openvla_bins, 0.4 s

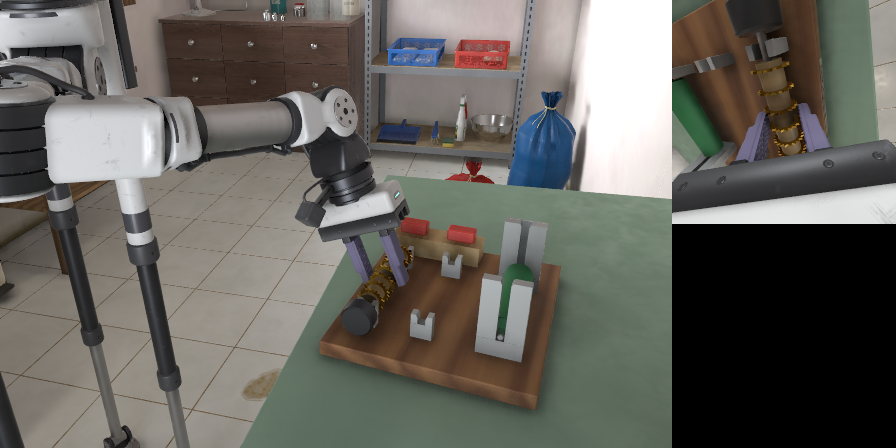R 65 70 783, 36 89 27, -85 19 50, 36. Camera 453, -2 -90 -44

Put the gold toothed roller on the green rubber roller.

128 121 125 128 128 128 2
